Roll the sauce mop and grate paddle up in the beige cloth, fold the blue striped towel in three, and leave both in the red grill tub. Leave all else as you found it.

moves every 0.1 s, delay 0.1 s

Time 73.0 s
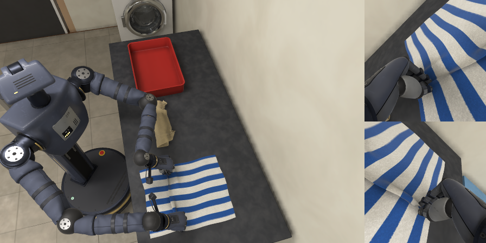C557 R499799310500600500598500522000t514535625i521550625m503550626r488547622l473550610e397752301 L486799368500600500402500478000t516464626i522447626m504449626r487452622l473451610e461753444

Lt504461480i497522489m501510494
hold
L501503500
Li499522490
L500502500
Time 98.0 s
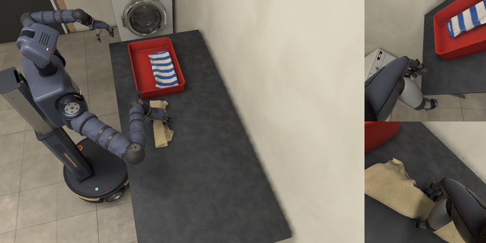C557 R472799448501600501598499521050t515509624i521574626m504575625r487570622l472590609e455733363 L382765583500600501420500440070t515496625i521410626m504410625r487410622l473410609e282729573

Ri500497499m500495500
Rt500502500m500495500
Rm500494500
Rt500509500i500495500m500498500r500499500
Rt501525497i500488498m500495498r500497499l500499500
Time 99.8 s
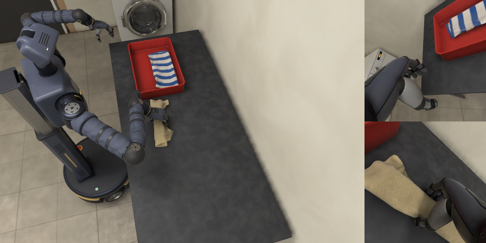C557 R472799448501600501598499521045t517512624i520572626m504571625r488569621l472586610e455733363 L382765583500600501420500440070t515496625i521410626m504410625r487410622l473410609e282729573

R500473500m501484496
R500462500
R500452501
R499449503
R496452511e506478512
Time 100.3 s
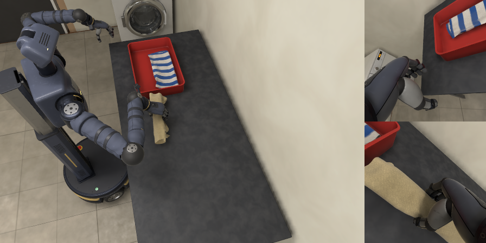C557 R472784448500600501598500521045t517512624i521572626m504571626r488569621l472586610e454729361 L382765583500600501420500440070t515496625i521410626m504410625r487410622l473410609e282729573

R492458523i499473492e514477527
R488473537l500499500
R485489547t502545487i500473492
R484499551499499500500t502545486m500483494
R483501552
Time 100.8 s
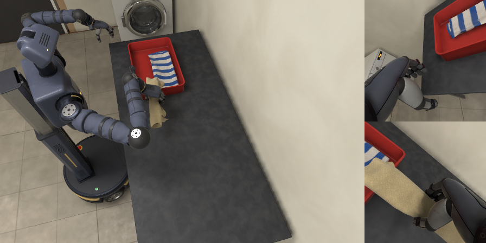C557 R467766462500600500598500521045t518512624i520572626m504571626r488569621l472585610e462719378 L382765583500600501420500440070t515496625i521410626m504410625r487410622l473410609e282729573

R482501551e511495561
R482500551501499500500e505494559
R482500551i499473491e500495558
R482501550e496499557
R483501550e492499555
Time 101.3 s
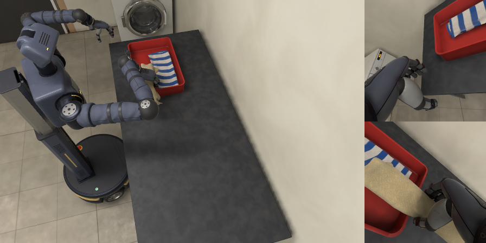C557 R458766490500600500597500523044t518512624i521572626m503571626r488569621l472585610e467717411 L382765583500600501420500440070t515496625i521410626m504410625r487410622l473410609e282728573

R483500551500499500500e488498554
R482500551e485500552
R482500551e482500549
R483500550e479501547
R483500550501499500500e476501545
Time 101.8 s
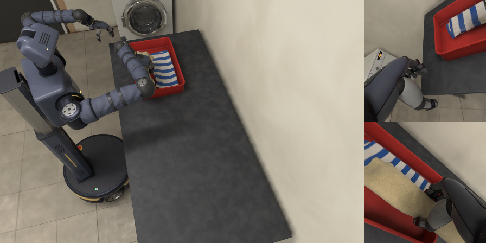C557 R449767518499600499597501523044t518512624i520572626m503571626r488569621l472585610e461716440 L382765583500600501420500440070t515496625i521410626m504410625r487410622l473410609e282729573

R483501550e473501543
R484500547
R490499529
R496499510
hold
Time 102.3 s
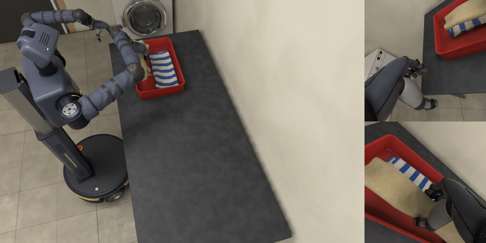C557 R441767542499600499597501524044t518512624i520572626m503571626r488569621l472585610e448717461 L382765583500600501420500440070t515496625i521410626m504410625r487410622l473410609e282729573

hold
hold
hold
R500500500
hold
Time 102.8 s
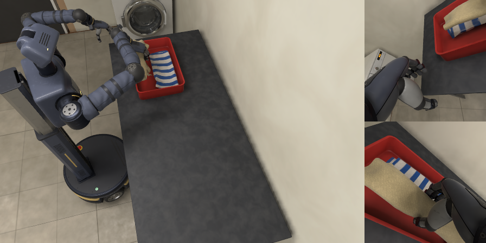C557 R441767542499600500597501524044t518512624i520572626m503571626r488569621l472585610e448717461 L382765583500600501420500440070t515496625i521410626m504410625r487410622l473410609e282729573

hold
hold
hold
R498516499500494500500
R496532498500489499500
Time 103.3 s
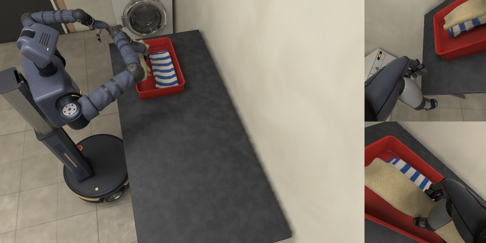C557 R441768542500600500597500525044t518512624i520572626m503571626r488569621l472585610e448719460 L382765583500600501420500440070t515496625i521410626m504410625r487410622l473410609e282729573

R497536498500491499500e507528495
R500531499e504530498
R501529500e501529499
R502527500e500526499
R505522501e500520498
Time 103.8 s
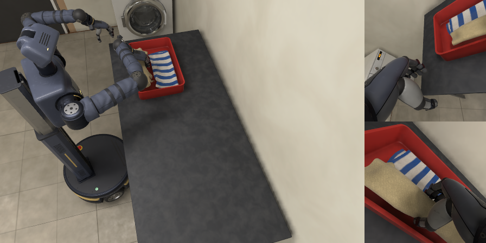C557 R440784542500600500594500535044t518512624i520572626m503571626r488569621l472585610e450731459 L382765583500600501420500440070t515496625i521410626m504410625r487410622l473410609e282729573

R509518502e500514498
R509516502e499517498
R509515502e498520499
R509512502
R508509502
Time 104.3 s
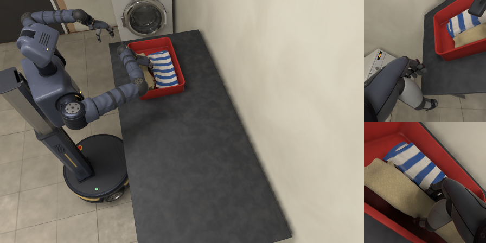C557 R444795543500600500594500535044t518512624i520572626m503571626r488569621l472585610e450741458 L382765583500600501420500440070t515496625i521410626m504410625r487410622l473410609e282729573

R505505501
hold
hold
hold
Rt500542488i500476493m501486495r500497499
Rt499525496i500490498m501497498r500505500l500501500
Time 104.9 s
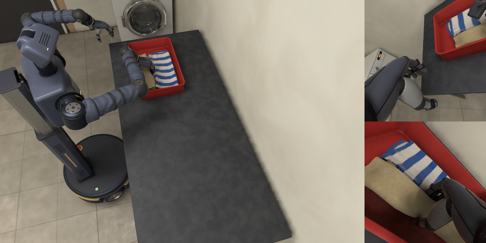C557 R447798543500600500594500535044t518512624i520572626m503571626r488569621l472585610e450743458 L382765583500600501420500440070t515496625i521410626m504410625r487410622l473410609e282729573

Rt497505500i500506499m501509499r500513500l500502500
Rt497497500i500511499m501512499r500513500
Ri500511499m500511499r500510500
Rt499494500
Rt500498500i500502500m500502500
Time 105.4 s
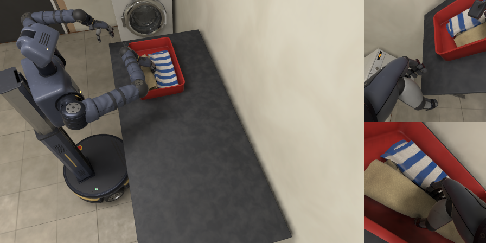C557 R447797543500600500594500535057t515511625i521583625m504583625r488583621l472587610e450743458 L382765583500600501420500440070t515496625i521410626m504410625r487410622l473410609e282729573

Ri500499500
Rm500499500
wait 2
R500499500
R500493500
R500482499
R500472499
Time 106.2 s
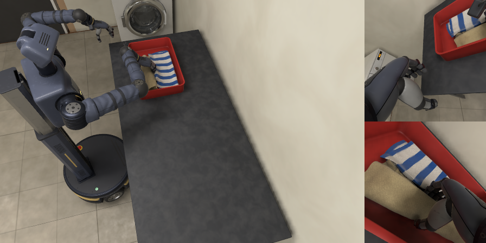C557 R447795543500600500594500535061t515509624i521585625m504585625r488585621l472587610e450741458 L382765583500600501420500440070t515496625i521410626m504410625r487410622l473410609e282729573

R499464500
R498457499
R496451499e502465501
R492448498e499454502
R487448497e496451501
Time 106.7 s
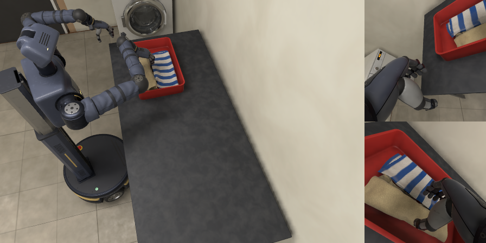C557 R446773543501600500594499535060t515509624i521585625m504585625r488585621l472587610e451725458 L382765583500600501420500440070t515496625i521410626m504410625r487410622l473410609e282729573

R487460496500500501500e495465502
R493480498
hold
L501500500
hold
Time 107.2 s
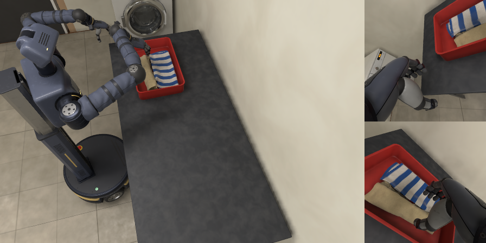C557 R441760542500600500594500535060t515509624i521585625m504585625r488585621l472587610e450716458 L382765583500600501420500440070t515496625i521410626m504410625r487410622l473410609e282729573

hold
hold
hold
hold
hold
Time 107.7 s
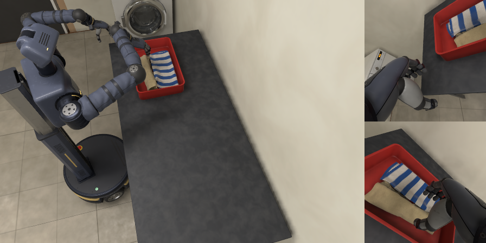C557 R441760542500600500594500535060t515509624i521585625m504585625r488585621l472587610e450717458 L382765583500600501420500440070t515496625i521410626m504410625r487410622l473410609e282729573

hold
hold
hold
hold
hold
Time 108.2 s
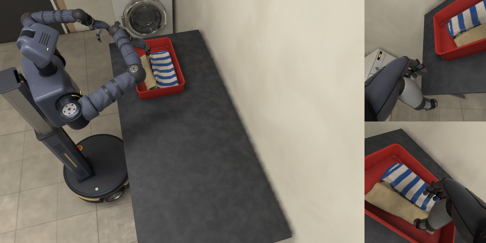C557 R441760542500600500594500535060t515509624i521585625m504585625r488585621l472587610e450717458 L382765583500600501420500440070t515496625i521410626m504410625r487410622l473410609e282729573

done
